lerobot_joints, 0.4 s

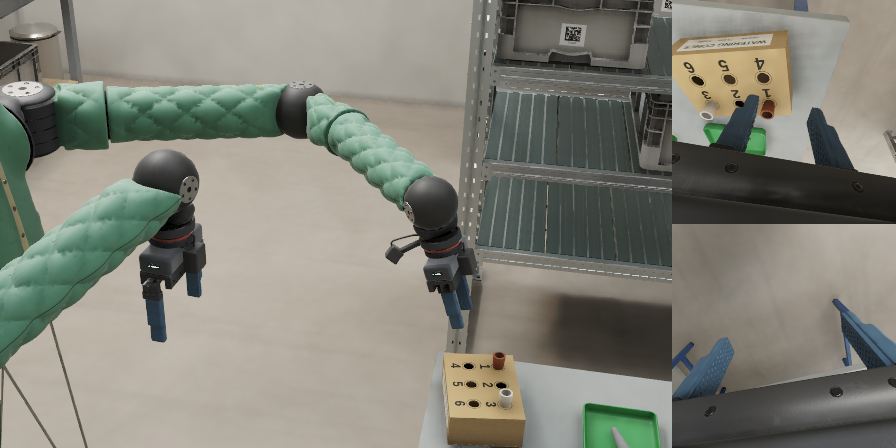R joints 96 54 -78 125 -77 102 -107, 609 -206 279, 0 0 -100, 0 100 0, 110. L joints 89 30 -86 81 75 -80 48, 978 113 144, 31 -2 -95, 6 100 0, 51. Torso joints 634. Camera 1156 -1244 1058, -25 84 -48, 96 29 1
{"right_j1.pos": 96.5, "right_j2.pos": 53.8, "right_j3.pos": -77.6, "right_j4.pos": 124.6, "right_j5.pos": -77.1, "right_j6.pos": 102.1, "right_j7.pos": -107.4, "right_grip.pos": 100, "left_j1.pos": 88.9, "left_j2.pos": 30.1, "left_j3.pos": -86.3, "left_j4.pos": 81.0, "left_j5.pos": 74.8, "left_j6.pos": -80.2, "left_j7.pos": 47.9, "left_grip.pos": 46, "t1.pos": 633.6}

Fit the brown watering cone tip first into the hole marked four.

{"right_j1.pos": 96.5, "right_j2.pos": 53.8, "right_j3.pos": -77.6, "right_j4.pos": 124.7, "right_j5.pos": -77.1, "right_j6.pos": 102.1, "right_j7.pos": -107.3, "right_grip.pos": 100, "left_j1.pos": 88.6, "left_j2.pos": 28.1, "left_j3.pos": -86.5, "left_j4.pos": 77.9, "left_j5.pos": 73.4, "left_j6.pos": -78.3, "left_j7.pos": 47.0, "left_grip.pos": 46, "t1.pos": 634.1}
